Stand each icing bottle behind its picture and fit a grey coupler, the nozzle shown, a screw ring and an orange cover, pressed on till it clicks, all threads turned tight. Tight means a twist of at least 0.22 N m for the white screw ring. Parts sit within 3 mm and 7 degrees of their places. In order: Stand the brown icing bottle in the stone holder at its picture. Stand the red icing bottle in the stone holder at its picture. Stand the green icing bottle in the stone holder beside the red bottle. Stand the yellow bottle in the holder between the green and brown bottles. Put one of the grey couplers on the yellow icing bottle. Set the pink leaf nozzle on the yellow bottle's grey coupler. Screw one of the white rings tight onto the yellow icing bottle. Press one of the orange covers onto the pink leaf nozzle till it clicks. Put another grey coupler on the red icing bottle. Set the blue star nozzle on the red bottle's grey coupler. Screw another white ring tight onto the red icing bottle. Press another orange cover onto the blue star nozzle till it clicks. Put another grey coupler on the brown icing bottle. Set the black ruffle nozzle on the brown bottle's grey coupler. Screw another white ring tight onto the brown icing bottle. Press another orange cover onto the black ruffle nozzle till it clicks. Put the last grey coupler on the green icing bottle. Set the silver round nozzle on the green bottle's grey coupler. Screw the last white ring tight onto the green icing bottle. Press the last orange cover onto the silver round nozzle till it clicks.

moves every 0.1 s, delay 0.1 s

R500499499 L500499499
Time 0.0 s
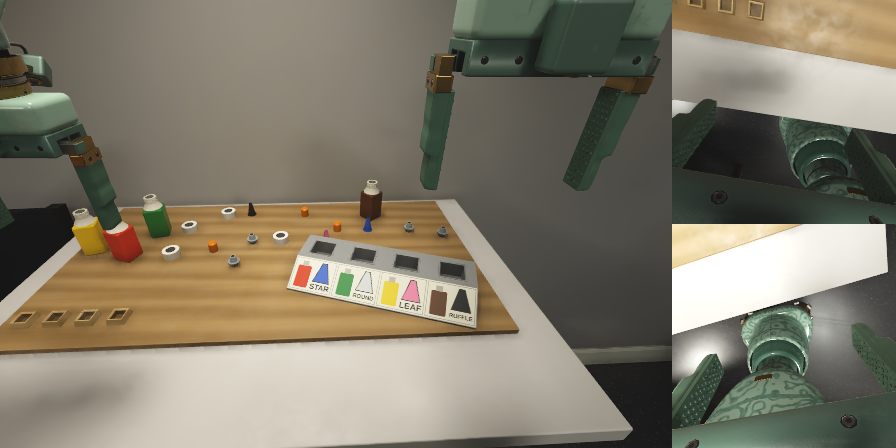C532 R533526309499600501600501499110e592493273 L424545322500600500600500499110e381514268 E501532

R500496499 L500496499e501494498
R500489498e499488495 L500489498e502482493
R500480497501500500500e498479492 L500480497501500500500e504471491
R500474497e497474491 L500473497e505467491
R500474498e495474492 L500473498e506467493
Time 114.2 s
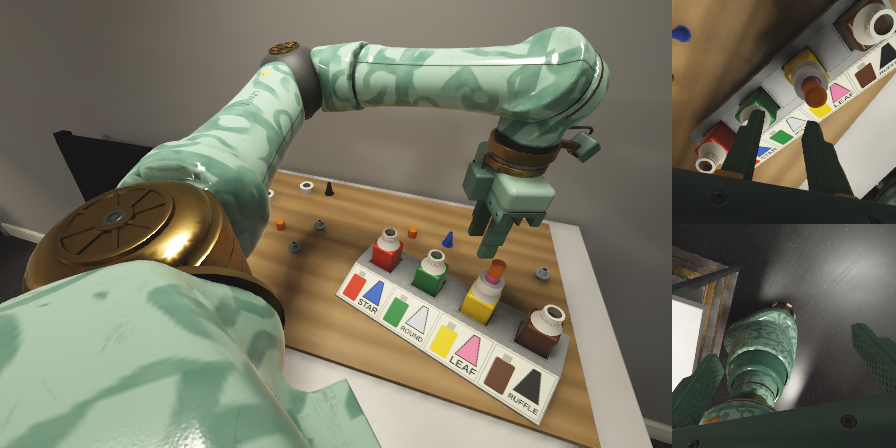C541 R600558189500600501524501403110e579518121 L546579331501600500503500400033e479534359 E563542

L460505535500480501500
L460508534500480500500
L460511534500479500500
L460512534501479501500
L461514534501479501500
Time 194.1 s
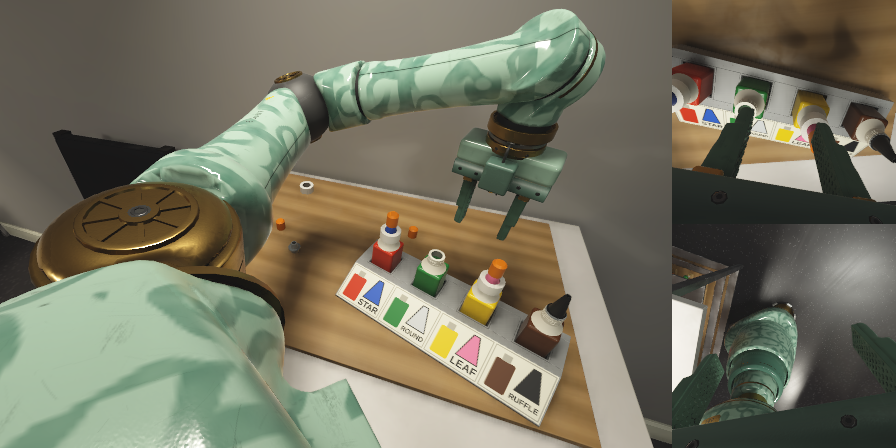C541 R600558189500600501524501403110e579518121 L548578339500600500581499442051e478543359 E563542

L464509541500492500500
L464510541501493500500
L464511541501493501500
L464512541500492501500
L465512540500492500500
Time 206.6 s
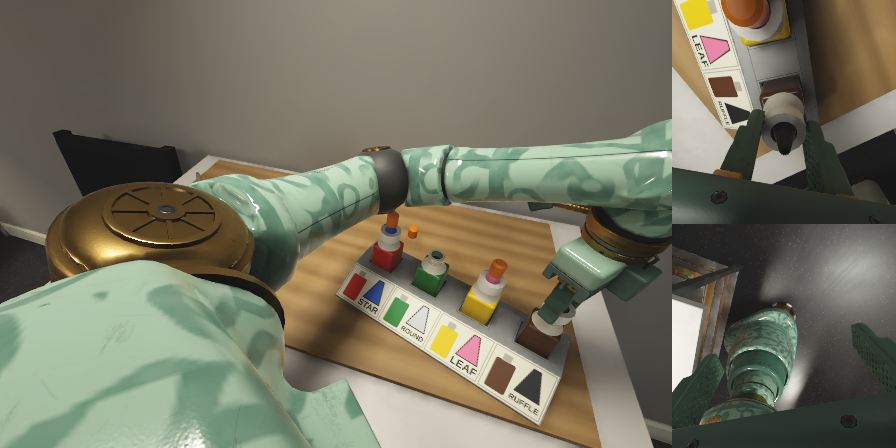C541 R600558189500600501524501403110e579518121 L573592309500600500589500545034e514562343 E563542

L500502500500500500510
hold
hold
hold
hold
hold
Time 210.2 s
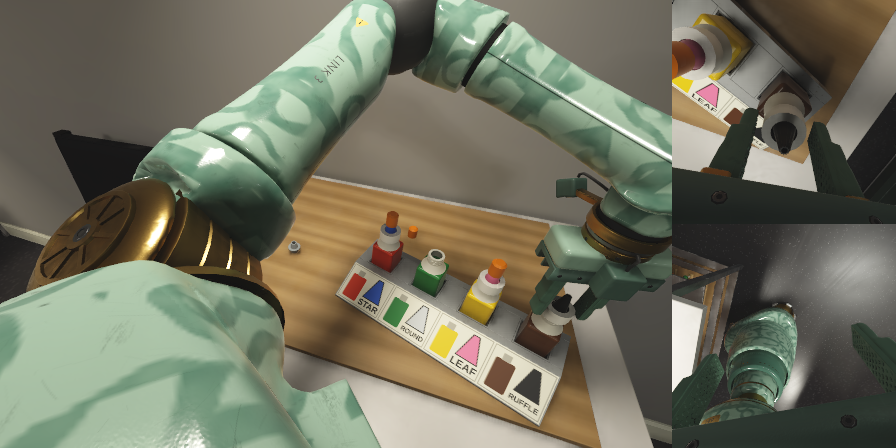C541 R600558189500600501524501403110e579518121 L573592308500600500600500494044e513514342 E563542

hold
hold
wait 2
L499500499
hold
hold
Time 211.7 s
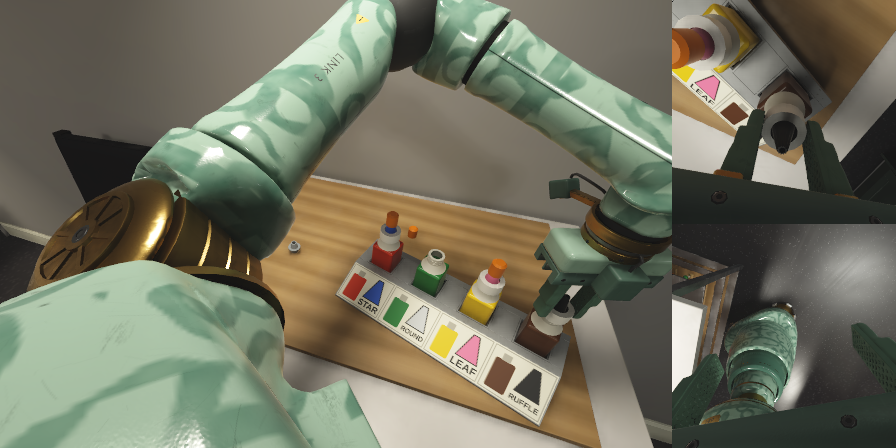C541 R600558189500600501524501403110e579518121 L573592308500600500600500495034e513514342 E563542

L499500500500523499500
L499500500500545500500
L499500500500554500500
L500500500500555500500
L500500500500554500500
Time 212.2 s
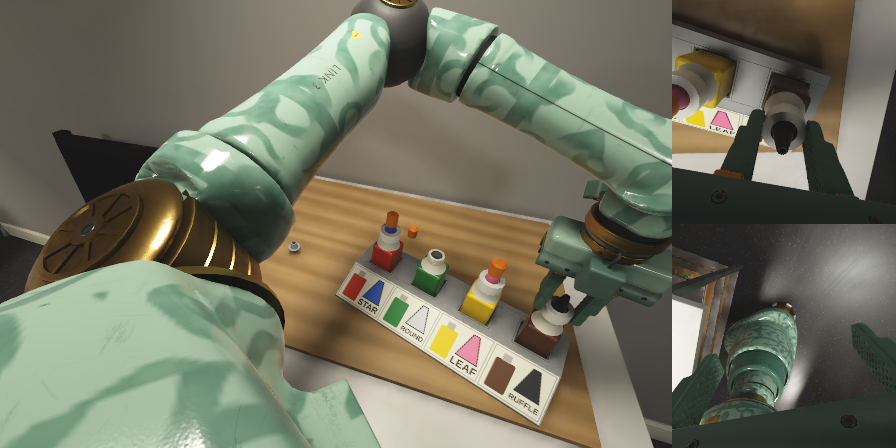C541 R600558189500600501524501403110e579518121 L573592308500600500571500429034e512520345 E563542

L500500500500554501500
L499500500500554501500
L499500500500555501500
L499500499499555500500
L499500499499554500500
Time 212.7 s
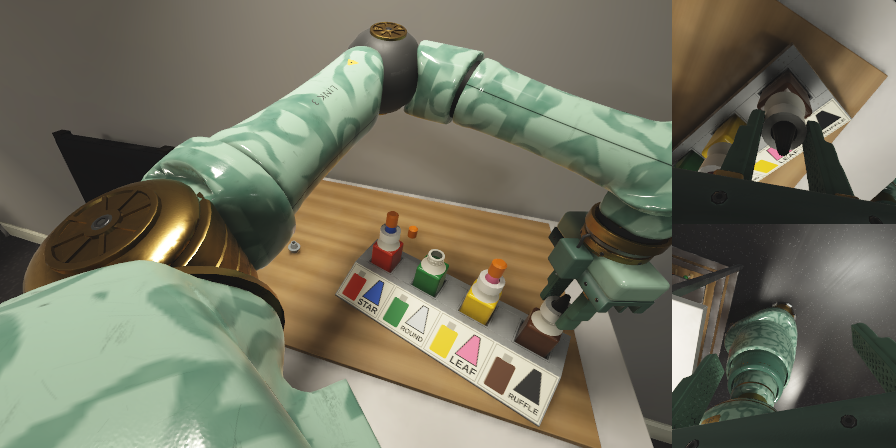C541 R600558189500600501524501403110e579518121 L573592308501600500477500403034e512529347 E563542

L499500499500554501500
L499500499500555501500
L499500499499555501500
L499500500499555501500
L499500500500555501500
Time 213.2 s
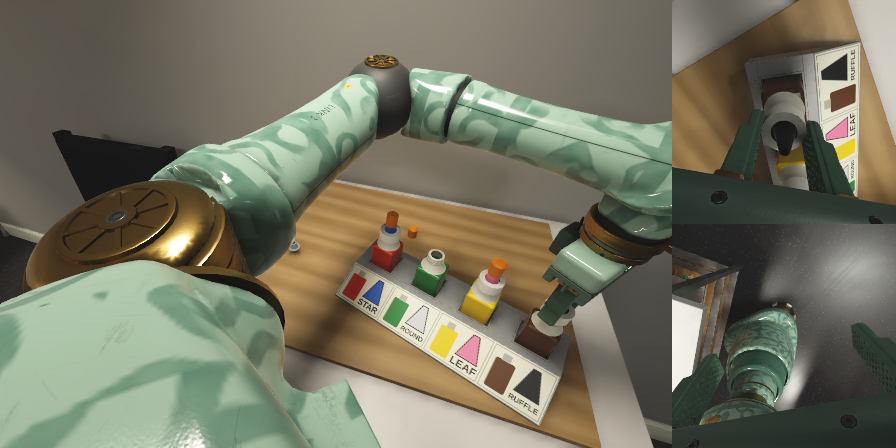C541 R600558189500600501524501403110e579518121 L573592308501600500405501469034e512537348 E563542

L499500500500554501500
L499500500500554501500
L499500500500555501500
L499500500501555501500
L499500500501555501500e502518497
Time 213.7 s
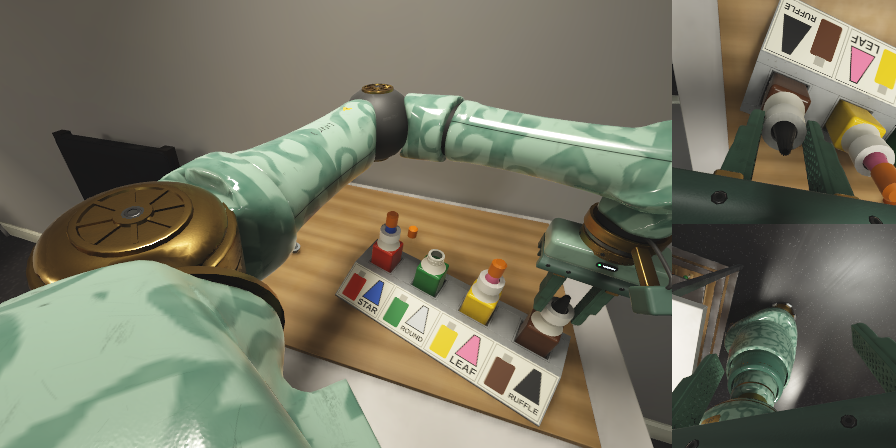C541 R600558189500600501524501403110e579518121 L573592308500600500424501565034e512545348 E563542

L499500500500554501500
L499500500500554501500
L499500500500555500500
L499500500500555500500
L500500500501555500500
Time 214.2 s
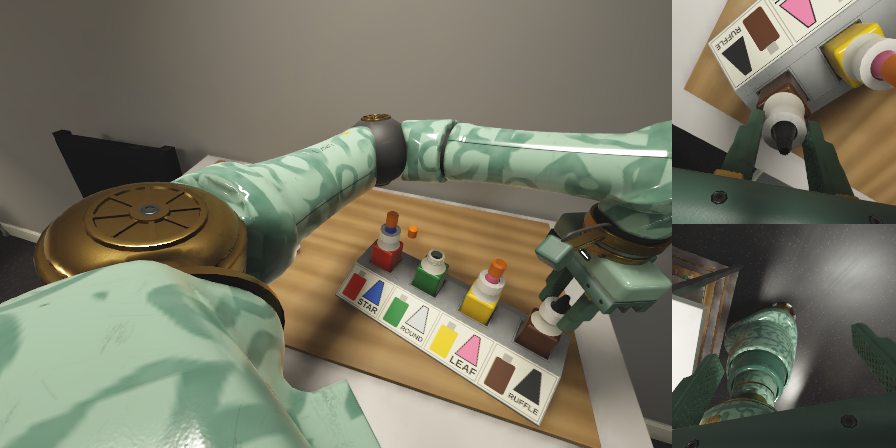C541 R600558189500600501524501403110e579518121 L573592308500600499515500599034e513554346 E563542

L500500500501554500500
L500500500500555501500e502518493
L499500500500551501500
L499500500500532500500
hold
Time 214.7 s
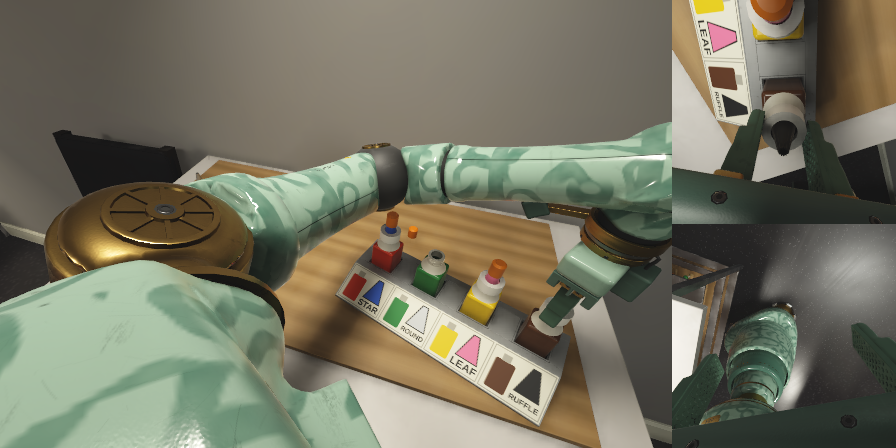C541 R600558189500600501524501403110e579518121 L573593308500600500586500551034e514562343 E563542

L499500500500502500500
hold
L500500500500500500510
hold
hold
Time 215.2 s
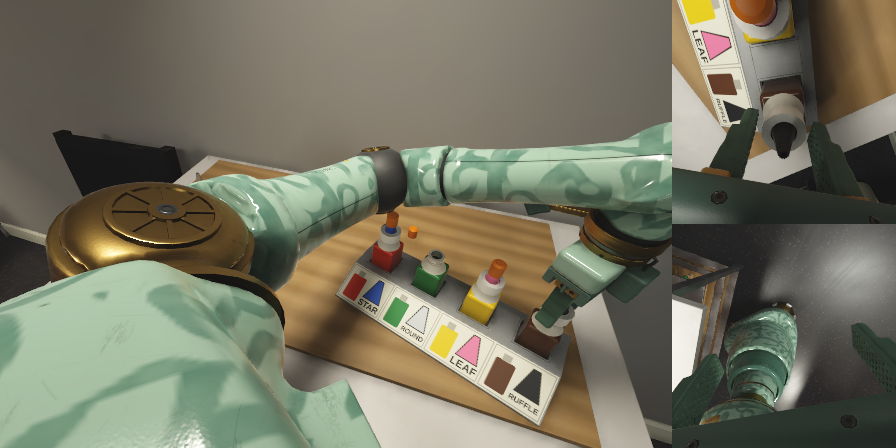C541 R600558189500600501524501403110e579518121 L573593308501600500587500550044e514562343 E563542

hold
L499499499500477500500
L499499500500454500500
L499499501500445500500e498485506
L499499500500445500500
L500500499500445499500
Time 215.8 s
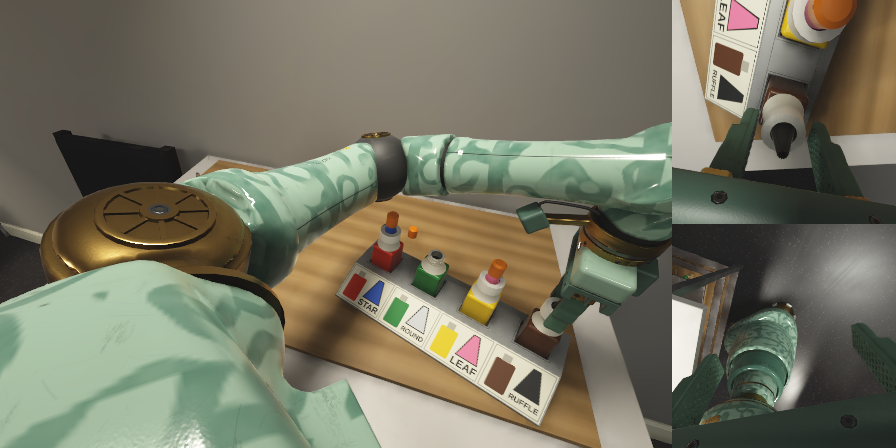C541 R600558189500600501524501403110e579518121 L573593308500600500540500592044e513555345 E563542

L500500500500445499500
L499499500500445499500
L499499500500445500500
L500499500500445500500
L500499500500445500500
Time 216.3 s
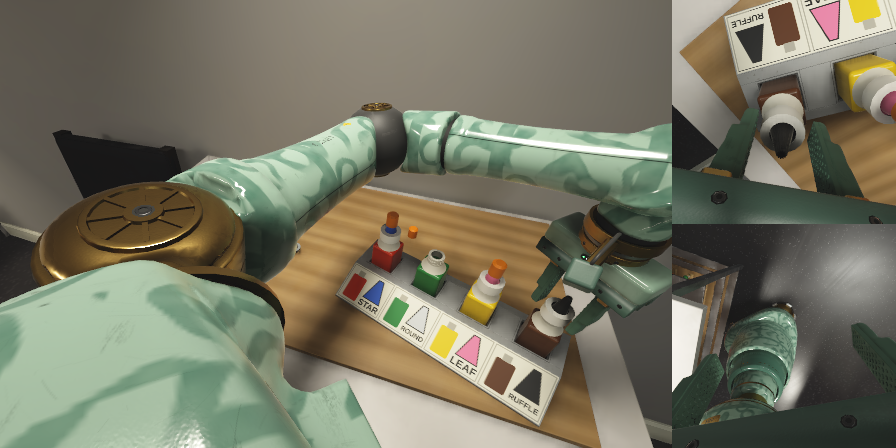C541 R600558189500600501524501403110e579518121 L573593308500600500442500581044e512546347 E563542

L499499500500445499500e500488501
L499500499500445499500
L499500499500445500500
L500499500500445500500
L500499500500445500500
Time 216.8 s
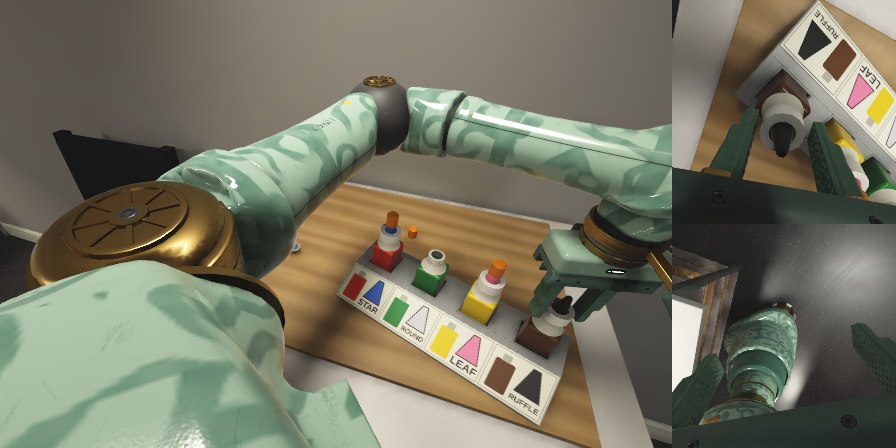C541 R600558189500600501524501403110e579518121 L573593308500600500400500492044e512538348 E563542

L499499500500446500500
L499499500500446499500
L499499500500445499500
L499500500500445500500
L500500499500445500500
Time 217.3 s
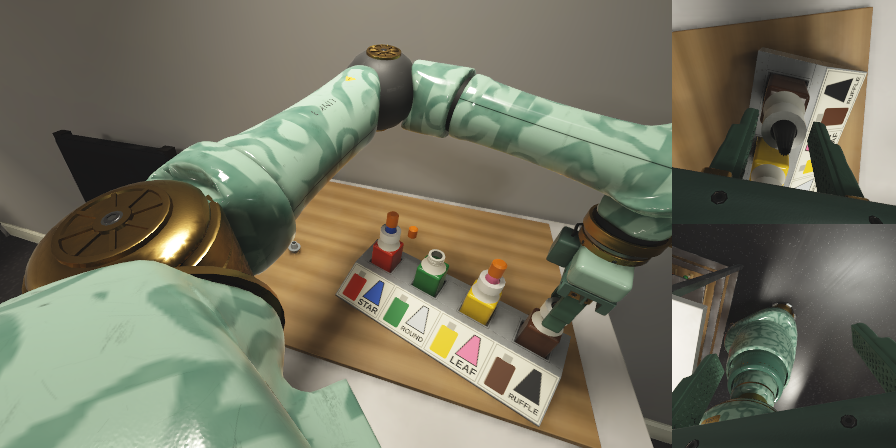C541 R600558189500600501524501403110e579518121 L573593308500600500455500411044e512530347 E563542

L500499499500445500500
L500499500500445500500
L499499500500445499500
L499499500500446499500
L499499500500445500500
